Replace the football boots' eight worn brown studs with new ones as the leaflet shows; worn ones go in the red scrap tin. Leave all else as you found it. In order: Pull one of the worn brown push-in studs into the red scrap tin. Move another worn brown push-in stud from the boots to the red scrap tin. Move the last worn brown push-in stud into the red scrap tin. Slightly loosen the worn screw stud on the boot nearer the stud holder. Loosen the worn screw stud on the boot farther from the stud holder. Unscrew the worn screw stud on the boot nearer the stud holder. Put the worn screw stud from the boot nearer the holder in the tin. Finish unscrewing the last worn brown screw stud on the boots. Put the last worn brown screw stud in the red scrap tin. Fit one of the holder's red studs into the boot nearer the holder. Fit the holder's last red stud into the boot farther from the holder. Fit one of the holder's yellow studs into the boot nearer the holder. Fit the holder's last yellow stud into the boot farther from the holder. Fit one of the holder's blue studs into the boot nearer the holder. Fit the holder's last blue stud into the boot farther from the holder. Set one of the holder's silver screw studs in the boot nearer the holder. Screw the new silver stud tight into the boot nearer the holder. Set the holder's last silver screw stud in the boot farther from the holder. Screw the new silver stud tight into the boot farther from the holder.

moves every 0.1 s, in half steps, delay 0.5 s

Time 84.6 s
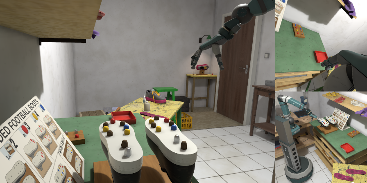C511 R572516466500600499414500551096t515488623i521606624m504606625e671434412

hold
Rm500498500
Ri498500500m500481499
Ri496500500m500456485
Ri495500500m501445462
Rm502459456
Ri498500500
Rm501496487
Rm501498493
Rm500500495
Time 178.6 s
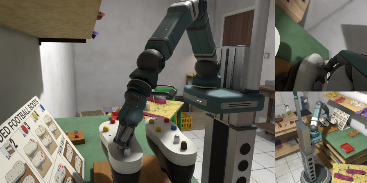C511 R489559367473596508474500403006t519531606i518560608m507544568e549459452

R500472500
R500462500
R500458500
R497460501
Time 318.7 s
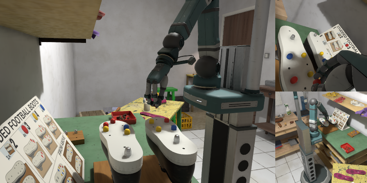C511 R515544420500600500433500426009t516535624i524558625m506558625e576434493

R500528500
R500518500
R500512500
R501510503
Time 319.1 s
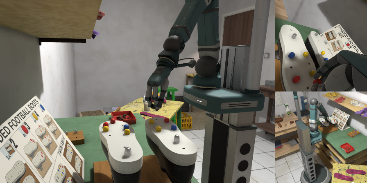C511 R515546420500600500433500426009t515535624i524558625m506559625e575434491

R501508503
hold
R500506500
hold
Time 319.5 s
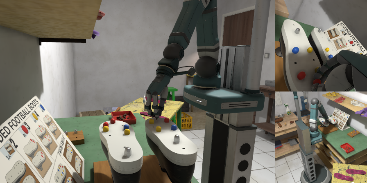C511 R515554419500600500433500426009t515535624i524558625m506559625e571435487

hold
R500500500
R500494500
R501494503
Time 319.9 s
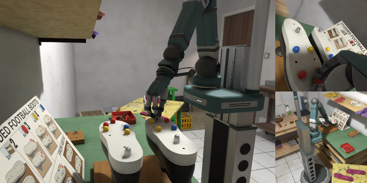C511 R515555420500600499433499426009t515535624i524558625m506559625e571435486

hold
R501500503
R500504500
R500508500
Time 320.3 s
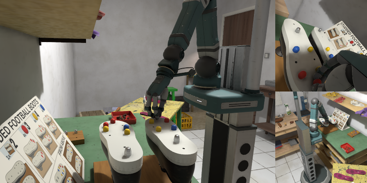C511 R515554419500600500433500426009t515535624i524558625m506559625e571435486

R500508500
R500506500
hold
hold
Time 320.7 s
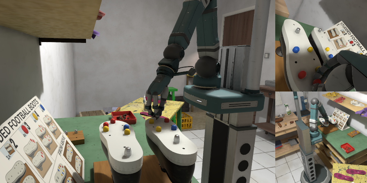C511 R515554420500600500433500426009t515535624i524558625m506559625e571435487

hold
Rt500505499i499498499m500497499
Rt500499500i500499500m500499500
Rt500498500i500502500m500502500
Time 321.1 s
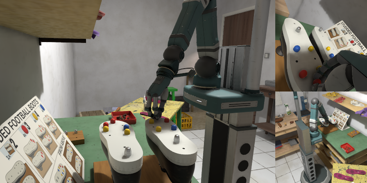C511 R515555420500600500433500426009t515535624i524558625m506559625e570435486

Rt500496500i500504500m500504500
Rt500494500i500507500m500506500
Ri500507500m500506500
Ri500504500m501503500
Ri500501500
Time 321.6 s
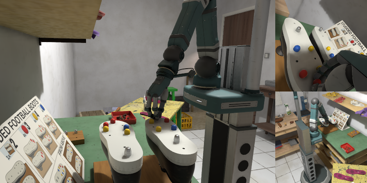C511 R515555420500600500433500426010t515534624i524559625m506559625e570436486

R500496500
R500488500
R499482502
R501480503
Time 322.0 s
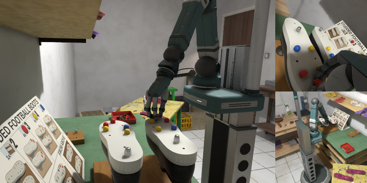C511 R515555420500600500433500426022t515529624i524565625m506565625e570436486

R500484500
R500492500
R500498500
hold
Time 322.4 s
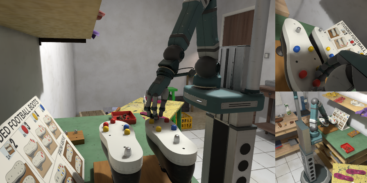C511 R515554420500600500433500426024t515528624i524566625m507566625e571435487

hold
Rt500506500i500495500m500495500
hold
Ri500495500m500495500
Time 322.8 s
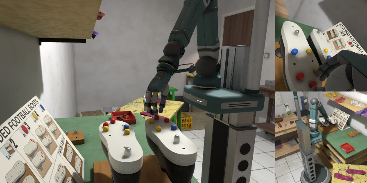C511 R516551420500600500433500426024t515528624i524566625m507566625e573435489

Rt500505500i500495500m500494500
Rt500504500i500495500m500495500
Rt500505500i500495500m500494500
Rt500505500i500495500m500494500
Rt500505500i500495500m500494500
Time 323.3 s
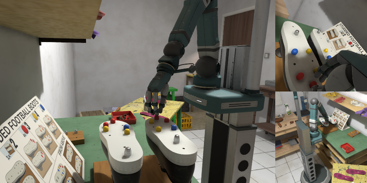C511 R516551420500600500433500426015t515532624i524562625m507562625e573435489

Rt500505500i500495500
Rt500504499i499497499m500497499
R498502499t501508497i499495498m499495497
R495508496t501512496i498494498m499493497
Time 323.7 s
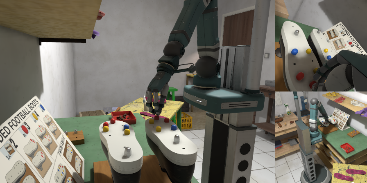C511 R516551420500600500433500426005t515537625i524557625m507557626e573435489

R495514496t500505499i499498500m499497499
R497518497t500503499
R500522500i500499499
R500530500t501507498i500497499m500498500
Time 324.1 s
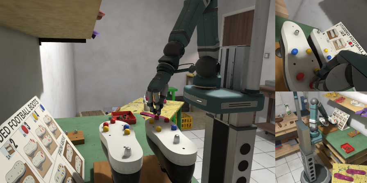C511 R516551420500600500433500426000t515541625i524552626m507552626e573435489

R499532502
R501532503
R501524503i499498499
R501508503
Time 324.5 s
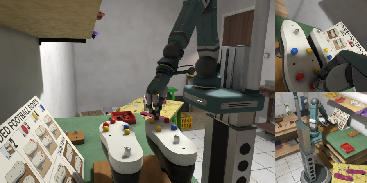C511 R515553419500600499433499426000t515542625i523551626m506548624e571435487

R502490501
R502468501
R502454501m500498499
R503458503i499497499
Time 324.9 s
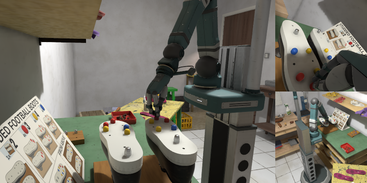C511 R515553419499600499433499426000t515541625i524550625m506548624e571435486

R501472503t501507497m500497498
Rt501508497i499496499
Rt501509497m500496498
Rt501511496i499495498m499495497
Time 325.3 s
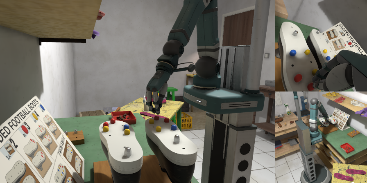C511 R515549419500600500433500426000t515542625i524551625m506550626e573435489

Rt501507497i499497498m499497498
Rt500502499i500499499m500499499
Rt500503499
hold
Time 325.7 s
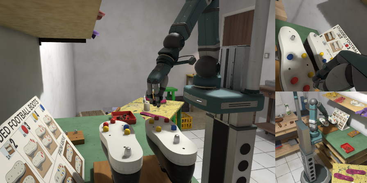C511 R515544420500600500433500426000t515543624i524551626m506550625e577434493

R492498506500502500500t500502499i499500500m499500500
R477494514500506500500t500495500i501506501m500506501
R454494521500512500500t500488500i501512501m500513500
R433502525500518500500t500486501i501512500m500514500
R416514528500520500500i499510500
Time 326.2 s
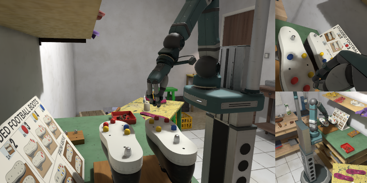C511 R515544420500600500433500426000t515542624i524551625m507550625e577434493

R404524531500520500500t500495500
R400532532500520500500
R399536534499520502500
R401538536499518502500
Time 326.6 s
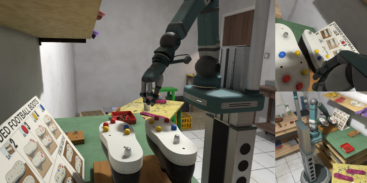C511 R509543422500600500428500430009t515536624i525559626m506559625e576434493

R402540539499518502500
R404542539500518500500
R405542542500518500500
R405542544499516502500
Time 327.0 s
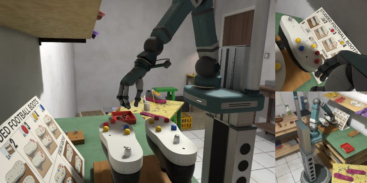C511 R490548428501600500419500442023t515528624i524566626m506566625e566436487

R406544546499516502500
R408544547499514502500
R410544547499514502500
R411544550499514502500
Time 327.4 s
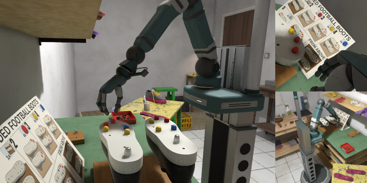C511 R471557435501600500412501453023t515528624i524566626m506566625e551442483

R412544552500514500500
R412544552500514500500
R412544552499512502500
R418540548499512502500
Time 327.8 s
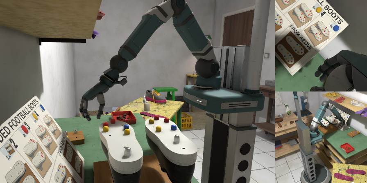C511 R452566444500600500407500463023t515528624i524566626m506566625e537450482

R430536543499510502500
R443528535499508502500
R458522527
R474512517501502503500
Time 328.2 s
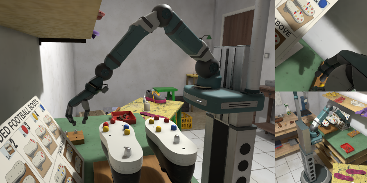C511 R434575454501600500404501473023t515528624i524566626m506566625e524461483

R487506508
hold
R500500500500500500500
hold
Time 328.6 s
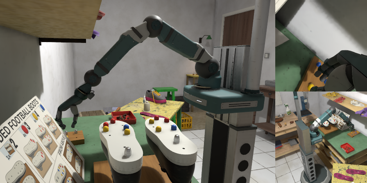C511 R420582462500600500402500479023t515528624i524566626m506566625e515472486

hold
R500516500
R498536499
R498546499
R501544498
R501534498
